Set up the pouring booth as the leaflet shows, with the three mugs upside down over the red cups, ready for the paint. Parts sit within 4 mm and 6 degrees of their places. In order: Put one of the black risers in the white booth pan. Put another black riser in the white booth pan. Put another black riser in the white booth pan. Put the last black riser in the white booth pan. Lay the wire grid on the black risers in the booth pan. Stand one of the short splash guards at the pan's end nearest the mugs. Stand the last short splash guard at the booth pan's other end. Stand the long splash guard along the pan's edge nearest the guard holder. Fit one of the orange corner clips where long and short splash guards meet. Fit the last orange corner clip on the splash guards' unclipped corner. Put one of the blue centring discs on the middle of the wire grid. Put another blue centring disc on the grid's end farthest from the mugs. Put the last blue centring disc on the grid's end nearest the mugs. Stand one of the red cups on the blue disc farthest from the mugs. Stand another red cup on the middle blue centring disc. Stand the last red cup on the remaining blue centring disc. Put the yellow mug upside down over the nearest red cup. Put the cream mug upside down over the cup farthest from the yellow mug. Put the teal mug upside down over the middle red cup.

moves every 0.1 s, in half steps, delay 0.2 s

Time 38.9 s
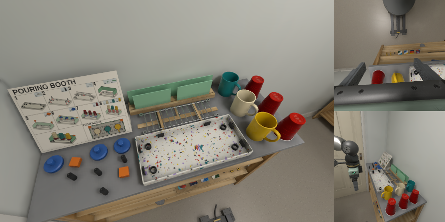C552 R631600288500600500404500472110e619525199

hold
B503500500
B512500500
B525500500
B538500500
B547499500
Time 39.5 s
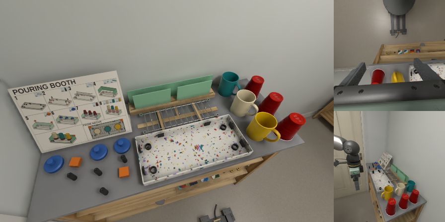C552 R629600292500600500404500472110e618525204

B555499500
B560500500
B563500500
B563500500
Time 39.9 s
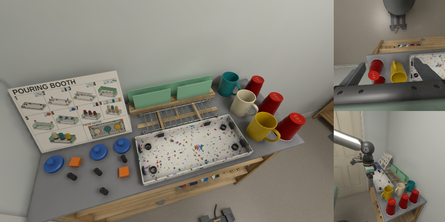C552 R623600315500600500404500472110e611525227

B561499500
B557499500
B550500500
B541500500
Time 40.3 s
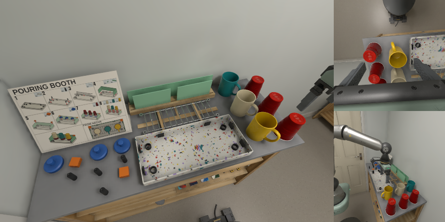C552 R616600341500600500404500472110e604525253

B530500500
B518500500
hold
hold
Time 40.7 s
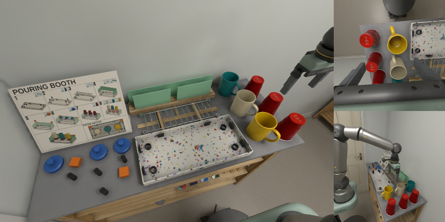C552 R611600355500600500404500472110e600525267

hold
hold
hold
hold
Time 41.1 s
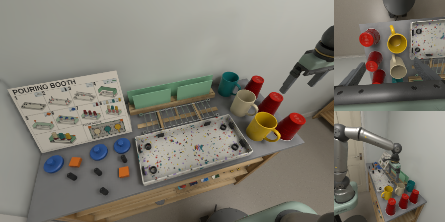C552 R612600355500600500404500472110e600525266

R477498493
R449500486
R425508478
R413520473
R405524472503498501500
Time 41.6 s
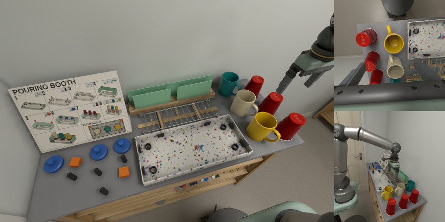C552 R604600353500600500404500472110e600524263

R401528472503496501500
R401528472504494502500
R401528472504494502492
R400528470
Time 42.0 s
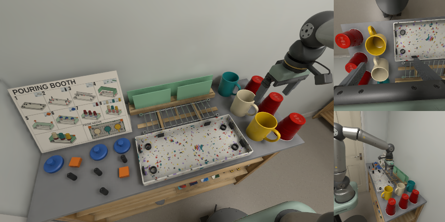C552 R583606346500600502405501470110e598523259

R401528472503496501490
R401528472504494502500
R401528472504496502493
R401530472504496502500
